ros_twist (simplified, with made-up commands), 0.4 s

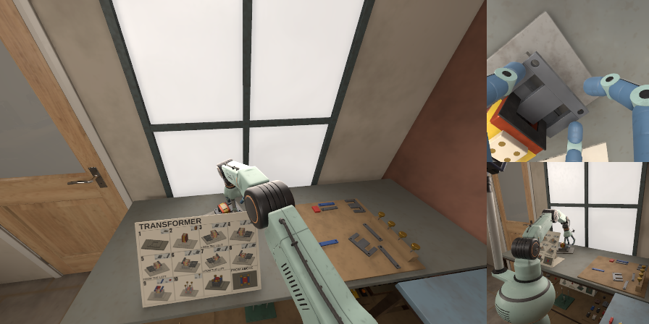R 673 153 75, 6 -16 -98, -67 -74 8, 71, tips 0 -55 147, 23 13 143, -37 32 146. Base. Camera 57 199 734, 84 -11 -53, -13 -99 0

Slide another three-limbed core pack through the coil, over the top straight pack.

twist: {linear: {x: -0.010, y: 0.020, z: 0.000}, angular: {x: 0.00, y: 0.00, z: 0.00}}
gripper: {position: 0.056}
thumb: {thumb_x: 0.000, thumb_y: 0.000, thumb_z: 0.000}
index: {index_x: 0.000, index_y: 0.000, index_z: 0.000}
middle: {middle_x: 0.000, middle_y: 0.000, middle_z: 0.000}
cmd_vel: {linear: {x: 0.000, y: 0.000}, angular: {z: 0.000}}
